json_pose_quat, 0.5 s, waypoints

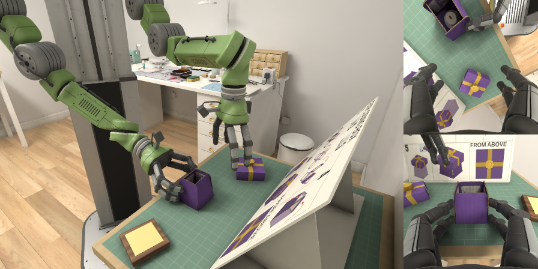R 466 168 831, 80 49 -34, 53 -85 0, 57, tips 18 -35 146, 18 38 147, -18 41 147, -18 -40 147. L 457 297 899, 0 -1 -100, -100 10 -1, 119, tips 18 64 146, 18 -71 147, -18 -63 147, -18 63 147. Base. Camera 939 19 1225, -83 34 -45, 38 93 -1
{"right": {"position": [0.466, 0.168, 0.831], "rotation": [0.157, -0.788, -0.223, -0.552], "gripper": 0.057, "thumb": [0.018, -0.035, 0.146], "index": [0.018, 0.038, 0.147], "middle": [-0.018, 0.041, 0.147], "ring": [-0.018, -0.040, 0.147]}, "left": {"position": [0.457, 0.297, 0.899], "rotation": [0.000, 0.672, -0.740, 0.004], "gripper": 0.119, "thumb": [0.018, 0.064, 0.146], "index": [0.018, -0.071, 0.147], "middle": [-0.018, -0.063, 0.147], "ring": [-0.018, 0.063, 0.147]}, "base": [0.000, 0.000, 0.000]}

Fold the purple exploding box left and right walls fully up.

{"right": {"gripper": 0.042, "thumb": [0.018, -0.028, 0.145], "index": [0.018, 0.031, 0.146], "middle": [-0.018, 0.034, 0.147], "ring": [-0.018, -0.036, 0.146]}, "left": {"position": [0.452, 0.368, 0.877], "rotation": [-0.001, 0.523, -0.853, 0.001], "gripper": 0.111, "thumb": [0.018, 0.063, 0.146], "index": [0.018, -0.063, 0.147], "middle": [-0.018, -0.063, 0.146], "ring": [-0.018, 0.063, 0.146]}}
